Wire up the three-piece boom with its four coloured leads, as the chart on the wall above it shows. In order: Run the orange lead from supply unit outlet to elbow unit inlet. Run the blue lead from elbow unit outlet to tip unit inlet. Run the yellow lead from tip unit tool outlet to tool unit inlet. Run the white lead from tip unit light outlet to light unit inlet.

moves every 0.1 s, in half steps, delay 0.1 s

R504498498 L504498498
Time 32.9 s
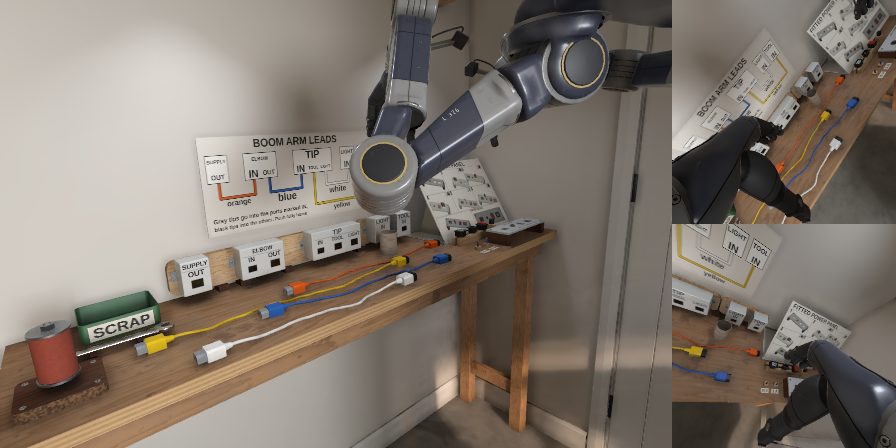C512 R596504504500600500477500597096t515488623i521606624m504606625r487607622l472604602e679465493 L533498446500600500523500403096t515512623i521394624m504394625r487393622l472396602e517510382

hold
Li501500500r500511501l500502501
Li502500500m501500500r500542494l502524507
Lm502500500r502564467l506554496
Li502500500r503553448l507562468
Lr502525453l504540454
Lr501504475l502513464
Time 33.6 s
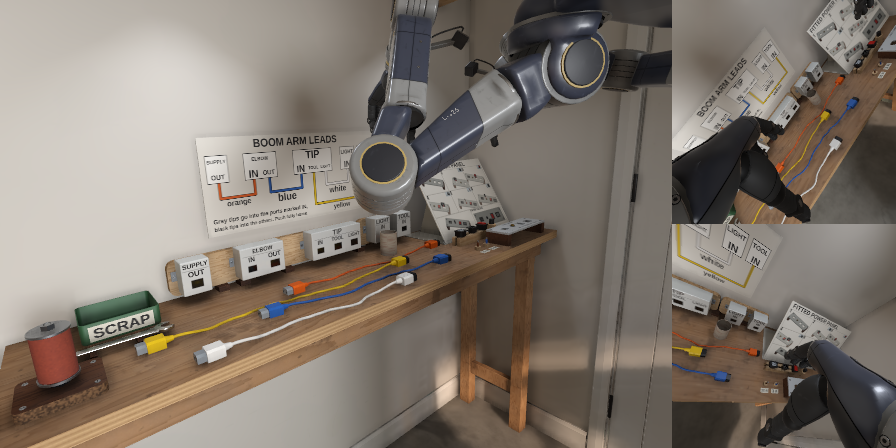C512 R596504504500600500477500597096t515488623i521606624m504606625r487607622l472604602e679465493 L533498446501600500523500403096t515512623i523395624m506394625r490460582l478458588e517510382

hold
Lr500500498
Lr500500498l501500498
Ri501500500r500489501l500498501
Ri502500500m501500500r500458494l502476507 Ll500500498
Rm502500500r502436467l506446496 Ll500500498
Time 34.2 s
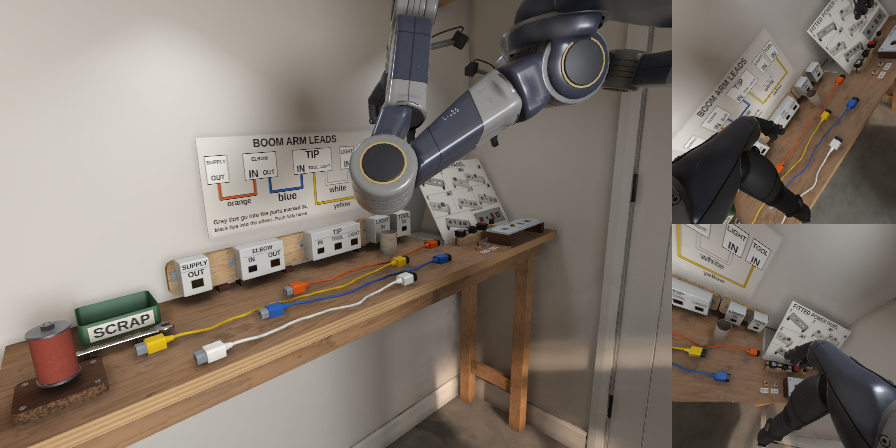C512 R596504504500600500477500597096t515488623i521606624m504606625r487605622l472604602e679465493 L533498447500600500523500403096t515512623i524395624m506394625r490460567l479461562e517510382

Rm502500500r503447447l507438468
Ri501500500r502475452l504460454
Ll500500499
Rl501500485
Rr500500498l501500497
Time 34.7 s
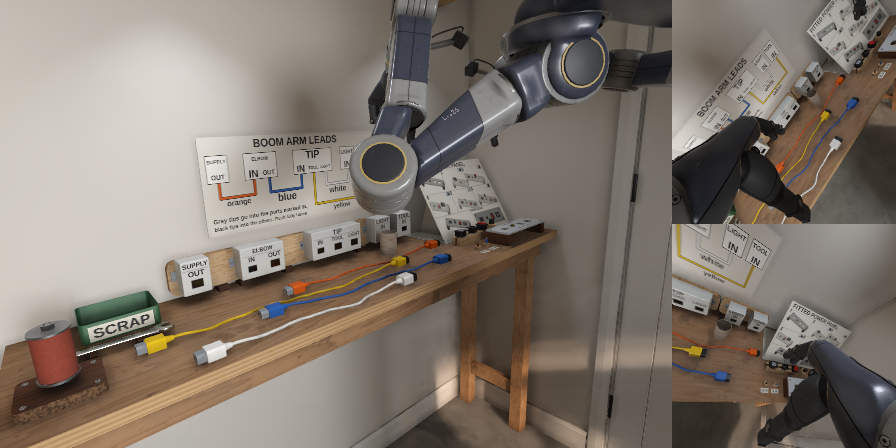C512 R596504504500600500477500597096t515488623i524605624m506606625r490540568l478539564e679465493 L533498447501600500523500403096t515512623i524395624m506394625r490460566l479461560e517510382

R503506497l501500498 L503504497
R503518497e500520500 L503518497e502520499
R504532498l500500498e500536500 L504532498e501534502
R502540499l500500498e500540500 L502538499e501540502
R502536499e500536500 L502536499e498536501
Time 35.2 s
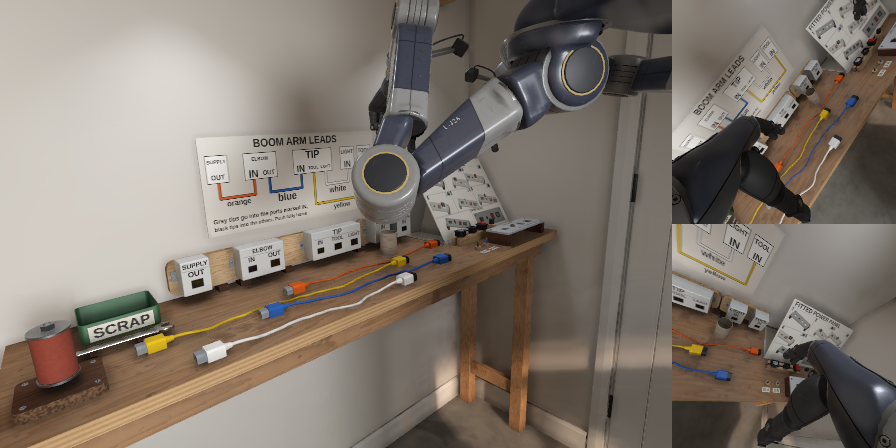C512 R596509504500600500477500597096t515488623i524605624m506606625r490540567l479539561e679472493 L533504446501600500523500403096t515512623i524395624m506394625r490460566l478461560e517517382

R504522498e499528498 L504524498e494524502
Le495508504
hold
hold
hold
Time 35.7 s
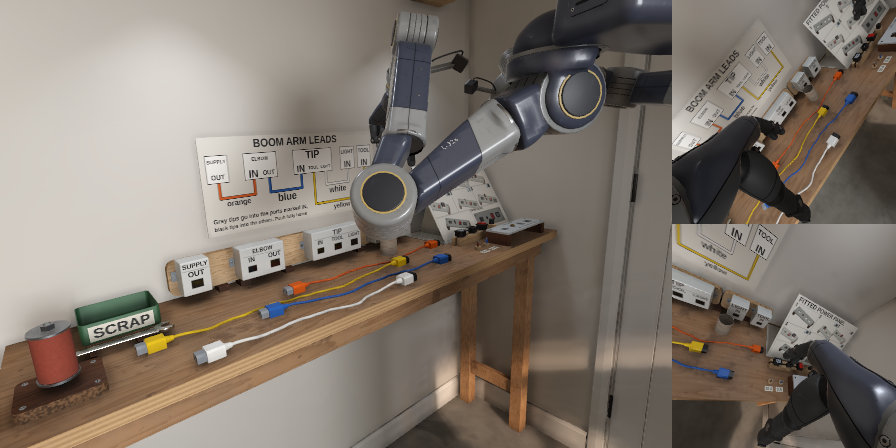C512 R596513504500600500477500597096t515488623i524605624m506606625r490540567l478539560e679475493 L533508446500600500523500403096t515512623i524395624m506394625r490460566l478461560e517520382

hold
hold
R512504503501498497500
R531508511502496495500
R552514521502494490500e539526505
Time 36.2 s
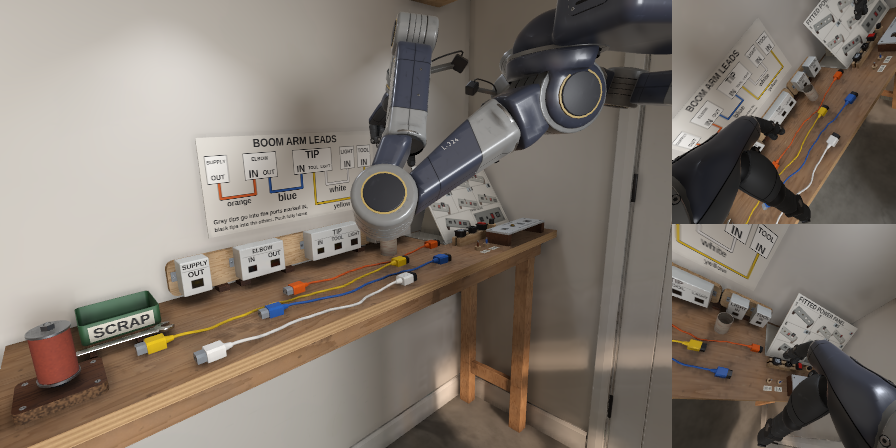C512 R598514505502600500476500597096t515488623i524605624m506606625r490540567l478539560e679475493 L532508446501600500523500403096t515512623i524395624m506394625r490460566l478461560e517520382

R573520528503490488500e556540505
R592522533506486482500e572544500 L504498498
R607522533507486480500e581544492
R617520531507486480500e589548484
R626518525507486480500e593554474
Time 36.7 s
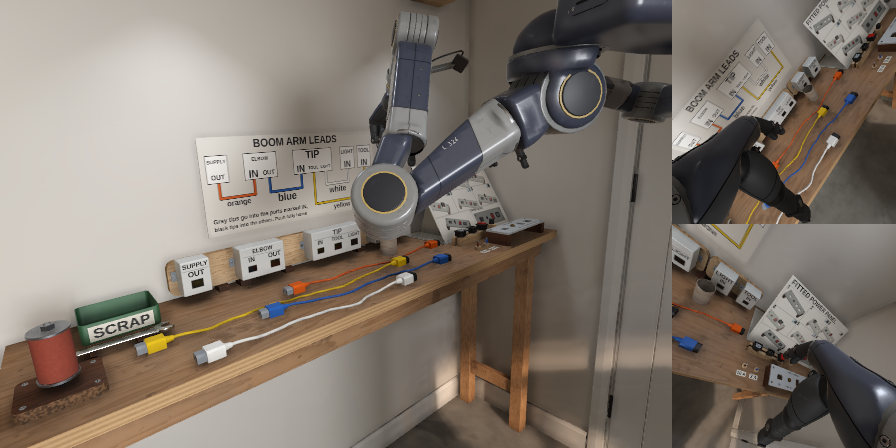C512 R626520515519598507464500593096t515488623i524605624m506606625r490540567l478539560e702488492 L533508447501600500523500403096t515512623i524395624m506394625r490460566l478461560e517520382

R627514518509486479500e596554464
R624510511509488479500e586552457
R616506503509490481500e581550451
R606500499510492483500e565544449
R591498494508496483500e552538454
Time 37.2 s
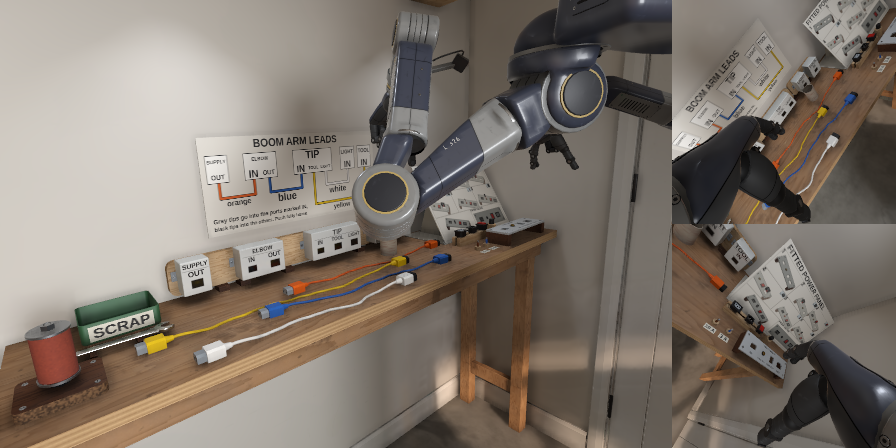C512 R656523518533593517455500589096t515488623i524605624m506606625r490540567l478539560e723500482 L533508446501600500523500403096t515512623i524395624m506394625r490460566l478461560e517520382

R570498492505498487500e538530462
R551498492504498490500e527522471
R530498494e515510483
R512498497501500497500e504504494
hold
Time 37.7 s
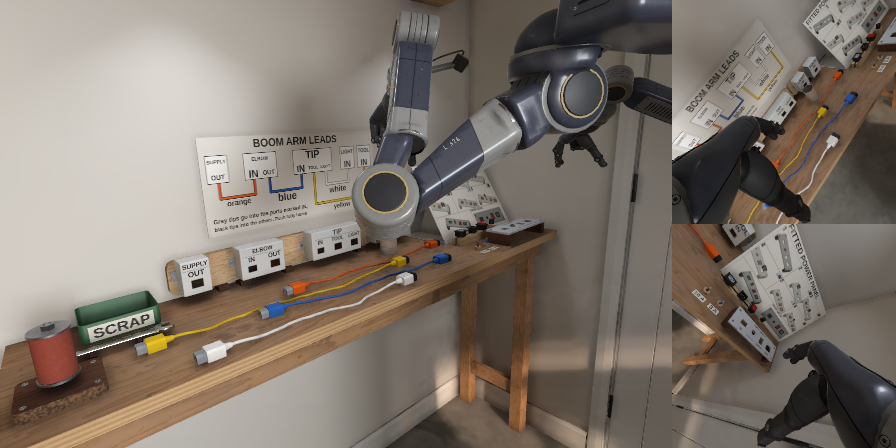C512 R672522517541588522453500588096t515488623i524605624m506606625r490540567l478539560e733508472 L533508446500600500523500403096t515512623i524395624m506394625r490460566l478461560e517520382

hold
hold
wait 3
R503498497
hold
hold
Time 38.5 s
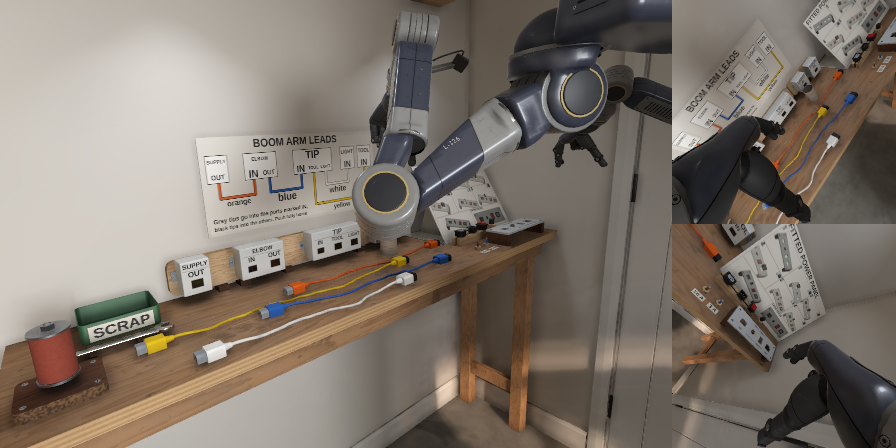C512 R672522517541588522453500588096t515488623i524605624m506606625r490540567l478539560e733508472 L533508446500600500523500403096t515512623i524395624m506394625r490460566l478461560e517520382

hold
R501500497
L501502497
L500506500499498498500
L500512500498494496500
L500518500499494492500
L500524500498492490500
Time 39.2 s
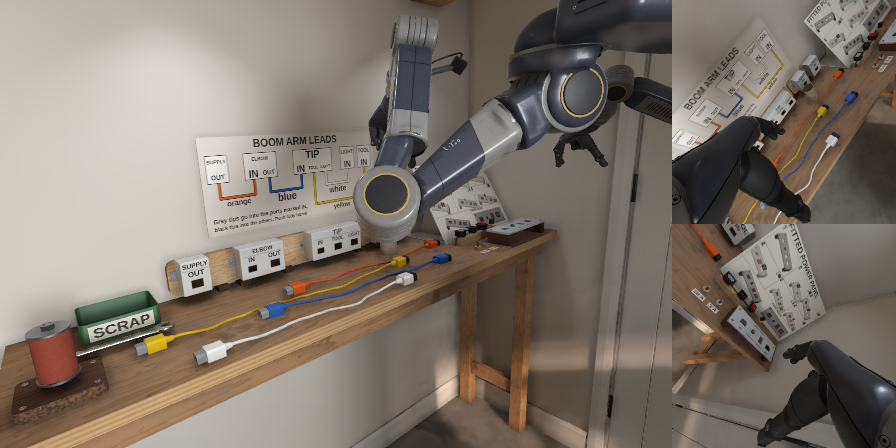C512 R672522517541588522453500588096t515488623i524605624m506606625r490540567l478539560e733508472 L533510447502600499525499403096t515512623i524395624m506394625r490460566l478461560e517521382

L501528502498490490500
L503534503497488488500
L505538502495486487500
L506544504495486487500e521526487
L509550505496486484500e526532485
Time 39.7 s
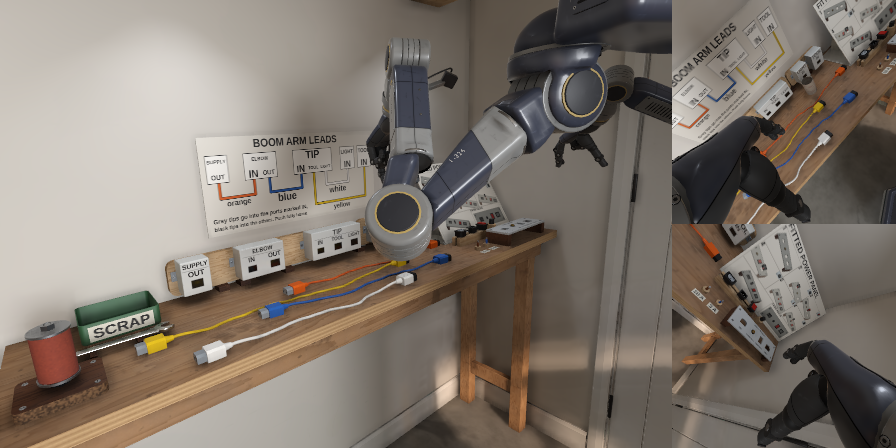C512 R672522517541588522453500588096t515488623i524605624m506606625r490540567l478539560e733508472 L533519448514599497534492406096t515512623i524395624m506394625r490460566l478461560e522528380

L512554503497484482500e532536489
L518556506497482482500e537538491
L523558508494482481500e539538494
L530562509494482481500e543540495
L537564510496482480500e550542496
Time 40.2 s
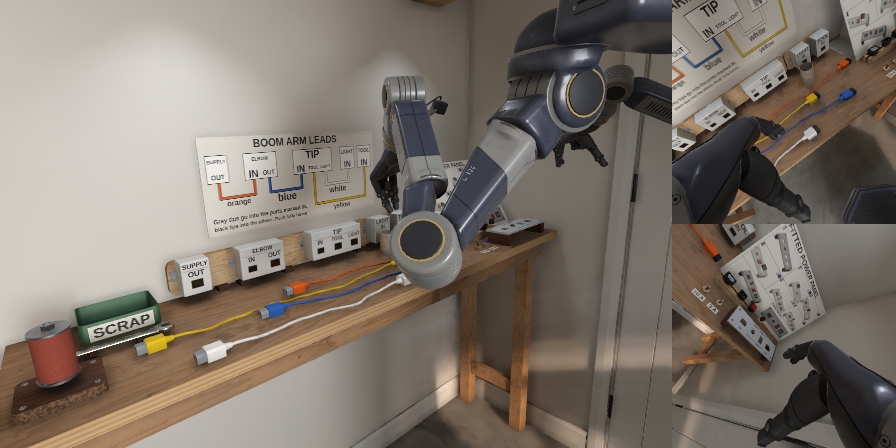C512 R672522517541588522453500588096t515488623i524605624m506606625r490540567l478539560e733508472 L538534450531595495546481414096t515512623i524395624m506394625r490460566l478461560e531538377

L542562513495482478500e553542497
L551560518495484478500e557540502
L561556520497484477500e561540505
L568550523500484478500e566538507
L575544529500486478500e568536512
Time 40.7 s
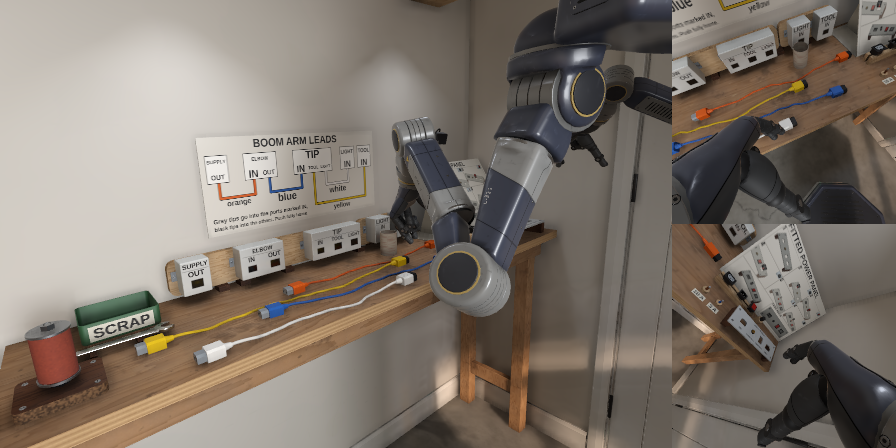C512 R672522517541588522453500588096t515488623i524605624m506606625r490540567l478539560e733508472 L552552455552586498554466423096t515512623i524395624m506394625r490460566l478461560e547550377

L582538530500488478500e572532515
L587530531501490478500
L589520525502496480500
L585514516499506483500e555514516
L580508510499512483500e546512517
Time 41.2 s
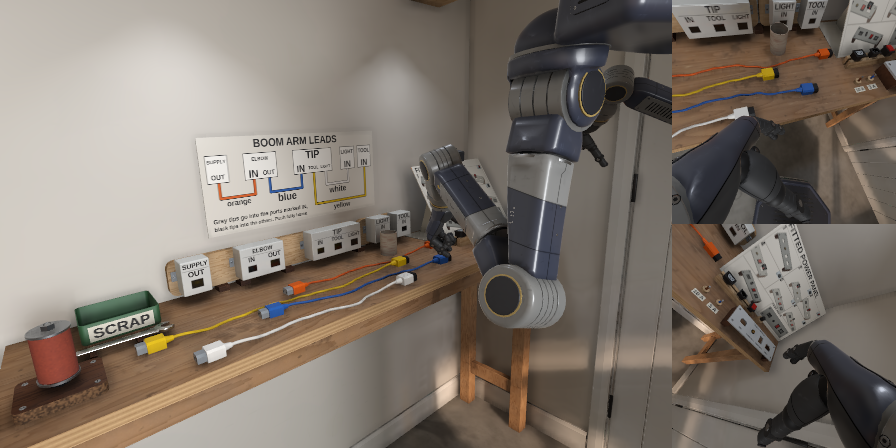C512 R672522517541588522453500588096t515488623i524605624m506606625r490540567l478539560e733508472 L575561464569573504553454428096t515512623i524395624m506394625r490460566l478461560e568558380

L578502510502514484500e545510518
L577494513505516487500e544508523
L576486516506518489500e543506530
L573478519509518490500e539506536
L568472521511518491500e535504537
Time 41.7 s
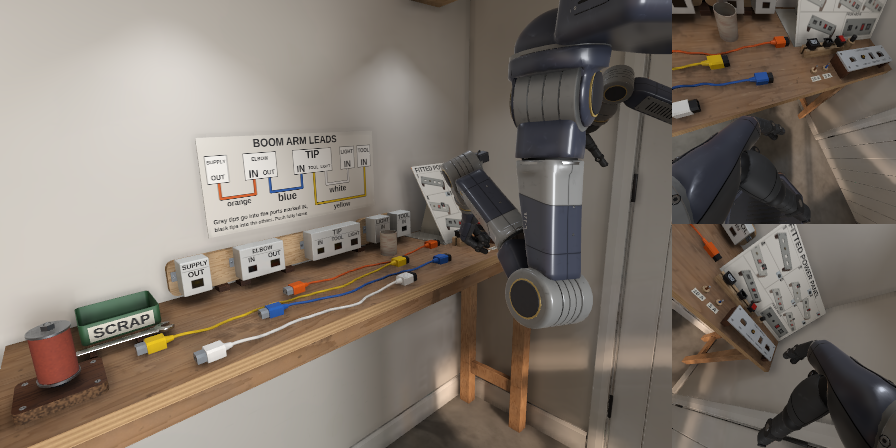C512 R672522517541588522453500588096t515488623i524605624m506606625r490540567l478539560e733508472 L600560468579562494533450420096t515512623i524395624m506394625r490460566l478461560e582561388

L562466524513518495500e531502541
L558460525516518497500e524500546
L551456528517516499500e519500551
L548454527518516501500e513498551
L542454528519516505500e505494552
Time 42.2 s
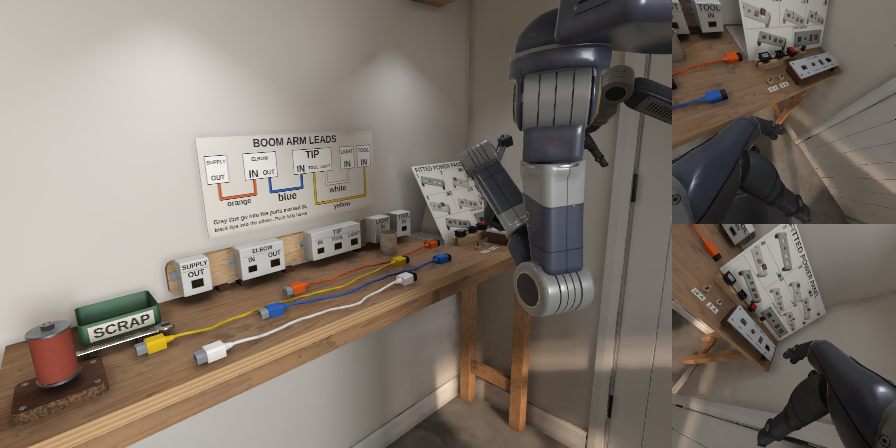C512 R672522517541588522453500588096t515488623i524605624m506606625r490540567l478539560e733508472 L617549476579560489517461409096t515512623i524395624m506394625r490460566l478461560e588561401

L535454526521516509500e499492555
L527454523523516512500e492492553
L522458521521514515500e486490554
L517464521520514517500e481488552
L510468519519512520500e475486550
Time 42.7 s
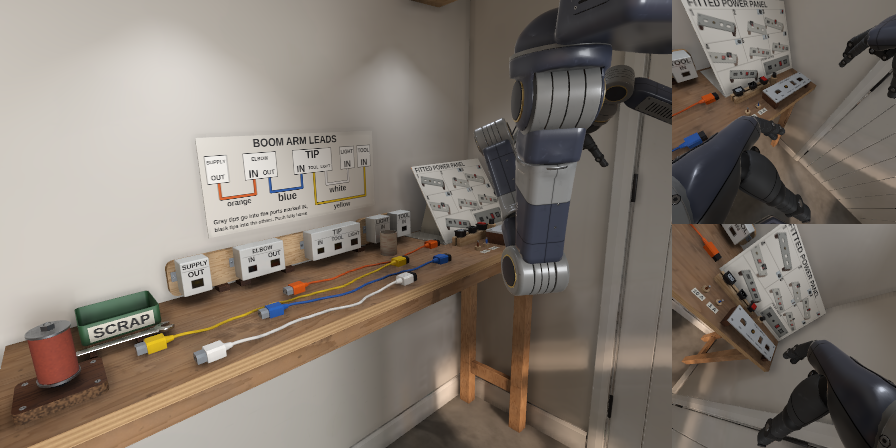C512 R672522517541588522453500588096t515488623i524605624m506606625r490540567l478539560e733508472 L625538484570571491506482402096t515512623i524395624m506394625r490460566l478461560e585558416

L505472517519510520500e470484547
L500478515518510523500e467484544
L494486516517510525500e461480542
L489492515516508528500e457478538
L486496513514506529500e456478534
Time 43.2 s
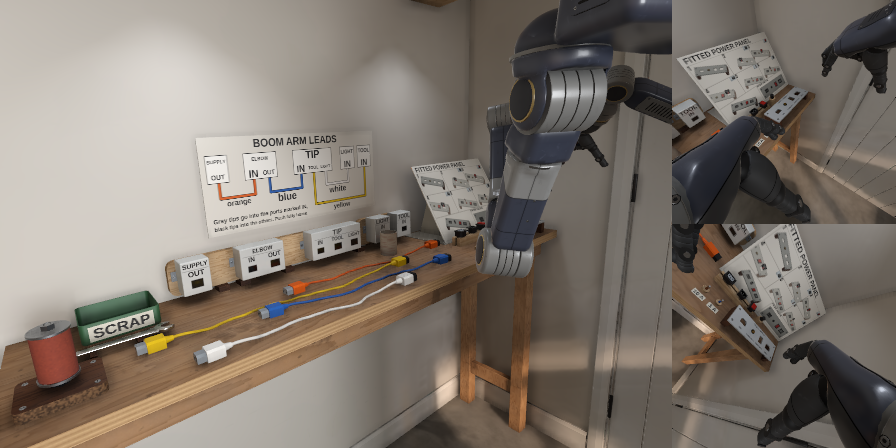C512 R672522517541588522453500588096t515488623i524605624m506606625r490540567l478539560e733508472 L625532489553585497499498400096t515512623i524395624m506394625r490460566l478461560e578554426

L481500512512506529500e454476530
L476506510509506531500e453474527
L472510510509504531500e452474520
L469514509506502530500e452476516
L466518506505502528500e453476513
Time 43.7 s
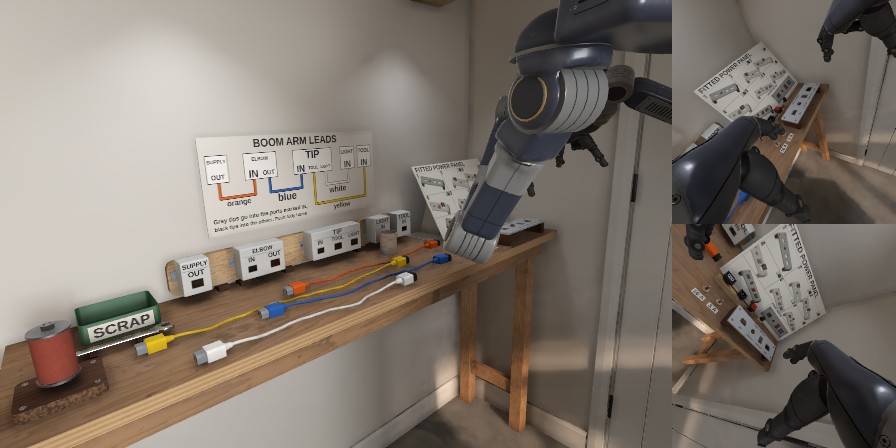C512 R672522517541588522453500588096t515488623i524605624m506606625r490540567l478539560e733508472 L618534493526596505492507401096t515512623i524395624m506394625r490460566l478461560e565548434

L463518505504502529500e455476511
L460520504502502530500e456474508
L460522504501502528500e458474503
L461522501500500526500e460478502
L461520499499500524500e463478500
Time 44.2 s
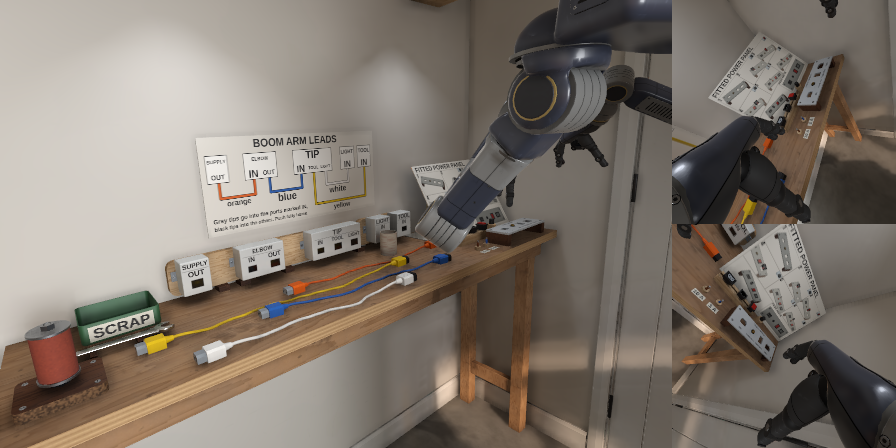C512 R672522517541588522453500588096t515488623i524605624m506606625r490540567l478539560e733508472 L607540496498600508488507401096t515512623i524395624m506394625r490460566l478461560e552541436

L460520497499500522500e464480498
L462518497500500520500e468480496
L466516497499498518500e472482496
L468516496498498516500e477484497
L472514495497500514500e479486496
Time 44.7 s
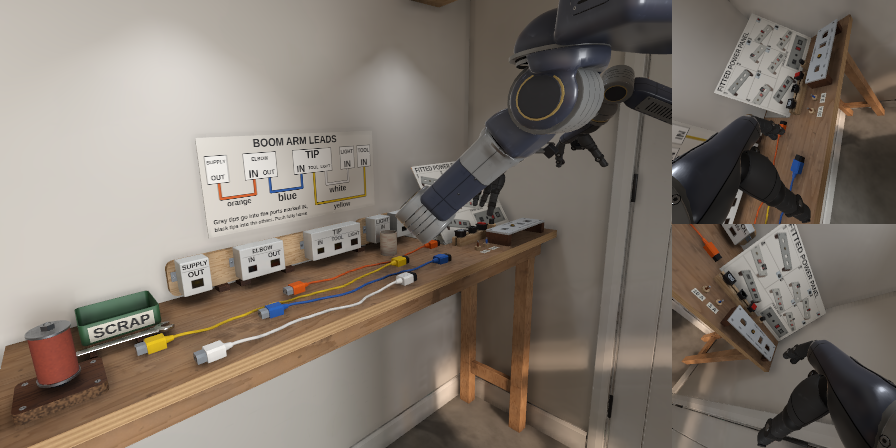C512 R672522517541588522453500588096t515488623i524605624m506606625r490540567l478539560e733508472 L595546496476597506488503401096t515512623i524395624m506394625r490460566l478461560e542535435

L476512495497500512500e484488498
L479508496498500510500e486490497
L483506496499500507500e488492498
L490504496500500504500e493494499
L494502496
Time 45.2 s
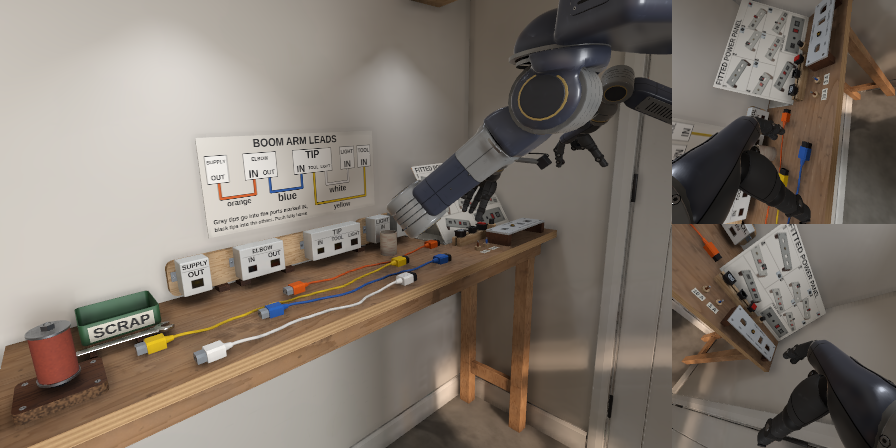C512 R672522517541588522453500588096t515488623i524605624m506606625r490540567l478539560e733508472 L589549495467594504488500401096t515512623i524395624m506394625r490460566l478461560e538532435

L498500496501500502500
hold
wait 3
L499498498
L498498496
hold
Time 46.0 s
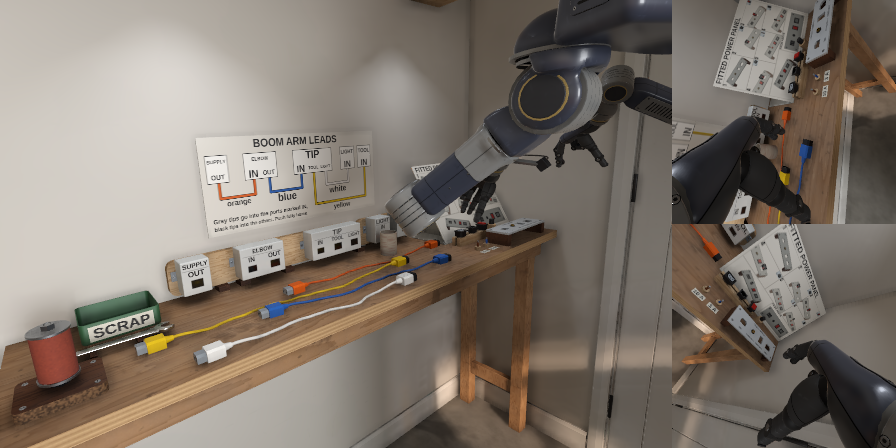C512 R672522517541588522453500588096t515488623i524605624m506606625r490540567l478539560e733508472 L588549495466594504488500401096t515512623i524395624m506394625r490460566l478461560e538532434

hold
hold
B501502502
B503509506
B506519513
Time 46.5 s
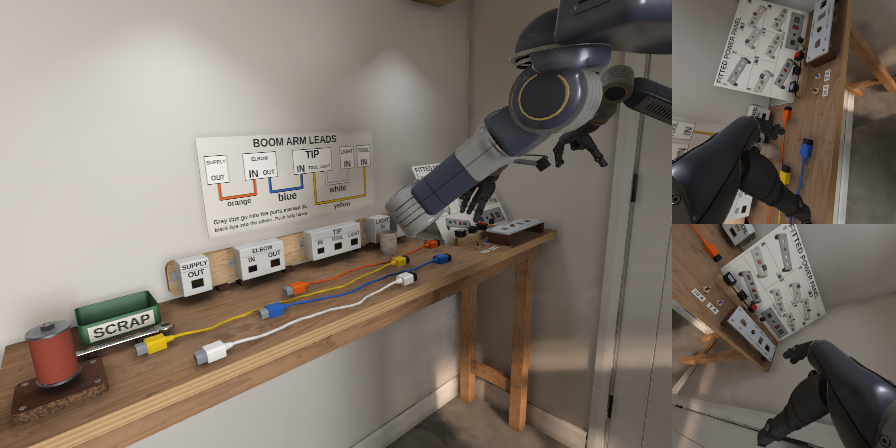C512 R671522517541588522453500588096t515488623i524605624m506606625r490540567l478539560e733508473 L587549494466594504488500401096t515512623i524395624m506394625r490460566l478461560e537532434

B510529520
B513537526
B514545531
B516552536
B518556539
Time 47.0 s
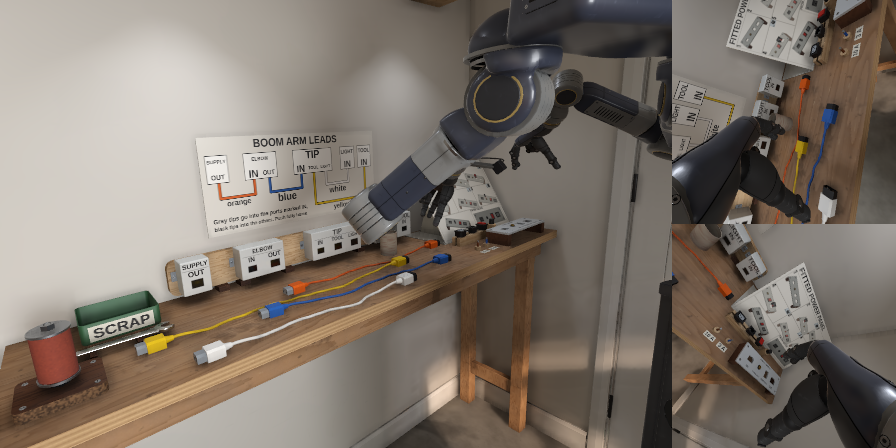C512 R637522521539588526444500583096t515488623i524605624m506606625r490540567l478539560e707508482 L556550491466594501498500400096t515512623i524395624m506394625r490460566l478461560e515532426

B519559541
B519562543
B519563544
B518562543
B518559541
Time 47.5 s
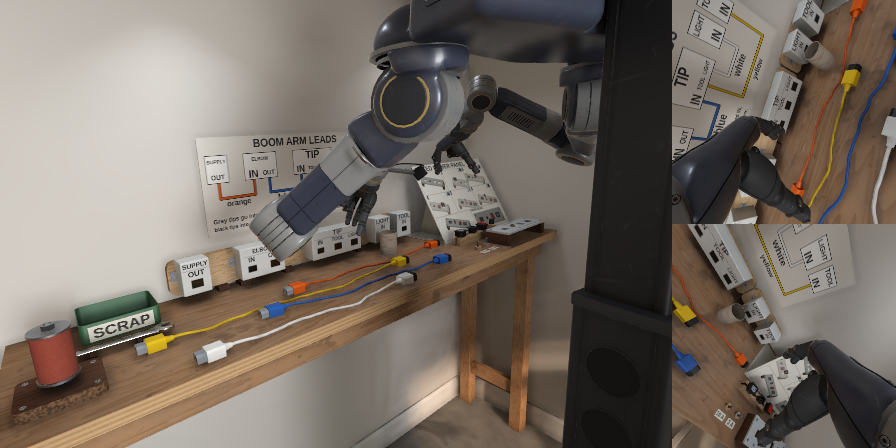C512 R574522519534588533430500572096t515488623i524605624m506606625r490540567l478539560e646508493 L499549475466594495516500401096t515512623i524395624m506394625r490460566l478461560e468532403

B517554538
B515548533
B513541528
B511533523
B508524517
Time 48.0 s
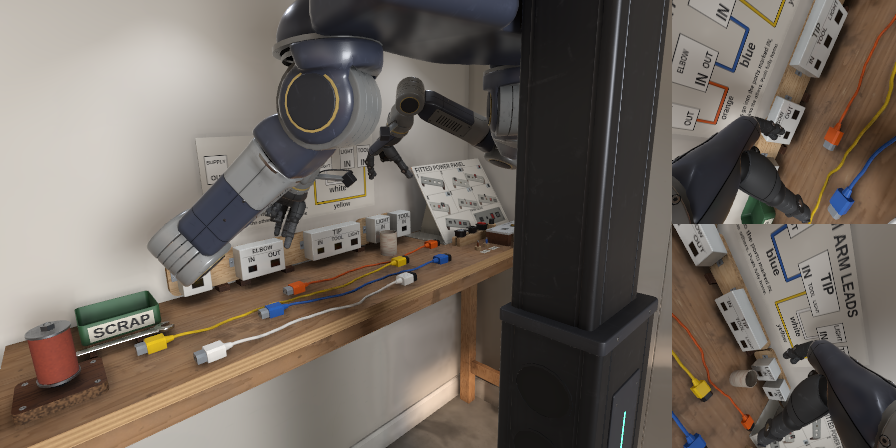C512 R534522512530588536423500563096t515488623i524605624m506606625r490540567l478539560e611508495 L465549459467594491527500404096t515512623i524395624m506394625r490460566l478461560e444532386

B505514511
hold
hold
hold
hold
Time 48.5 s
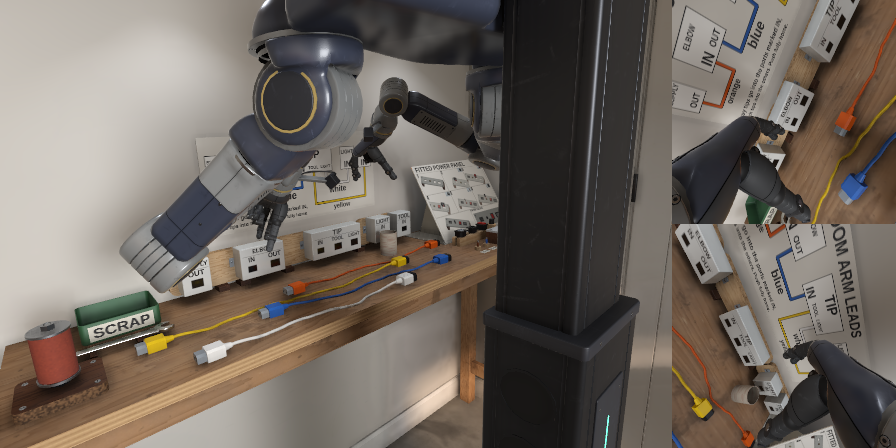C512 R526522510529588537421500561096t515488623i524605624m506606625r490540567l478539560e600508495 L459549455467594490529500404096t515512623i524395624m506394625r490460566l478461560e437532380

hold
R497500497t500501500i500499500m500499500 Lt500499500i500501500m500501500
R506504504500502500500t500509501i500488501m500491500 L500500500500498500500t500491501i500512501m500509500
R519510514t500512501i500485501m500488500 L507500506501496502500t500489501i500515501m500512500
R536522528500504500500t500515501i500486500m500488500 L513504514499494503500t500485501i500514500m500512500
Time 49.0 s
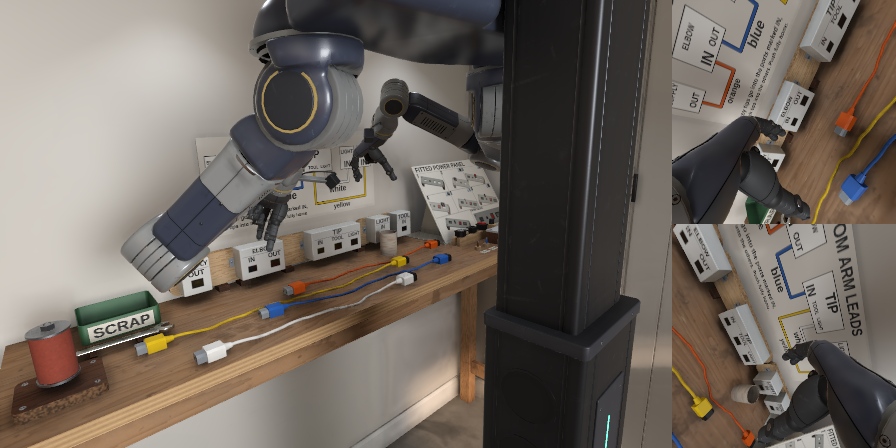C512 R527523511529588537421500562092t515493624i524598625m506601625r490540567l478539560e601508494 L458549456467594490531500405092t515507624i524402625m506399625r490460566l478461560e438532380

R550532542500508500500t500512500i500488500m500488500 L515506520497492503500t500488500i500512500m500512500
R559540551500510500500t500511500i500488500m500488500e561528459 L516508523498488505500t500487500i500512500m500512500
R564544560500510500500t500514500i500488500m500488500e562528452 L518510527498486505500t500486500i500512500m500512500
R565546562502510499500t500506500i500495500m500488500e555530451 L518510527498486505500t500494500i500505500m500511500
R567546561502510499500t500504500i500496500m500495500e545526453 L518508527498486505500t500496500i500504500m500505500
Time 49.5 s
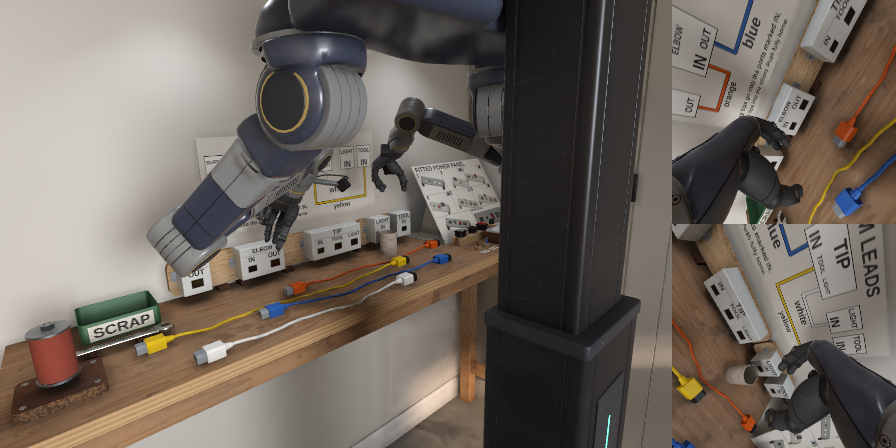C512 R542533525532588534427500568053t515513624i524578625m506583625r490540567l478539560e615515484 L462552462465592484540499408053t515487624i524422625m506418625r490460566l478461560e441531391

R567544561500510500500t500503500m500496500e538524456 L518510527497486503500t500497500m500504500
R567544561501510502500e530522459 L518510527500486504500
R566546559503510501500t500502500i500498500m500497500r500500499e523520462 L518510527500486504500t500497500i500502500m500503500
R566546559502510499500t501510499i500495500m500494499r500501498l501501498e516514471 L518510527498486505500t501490498i499506499m500507498r500499498l501499498
R564548558500510500500t500501500i500501500m500499500r500501500l501500499 L515512526498486505500t500499500i500499500m501500500r500499500l501500500
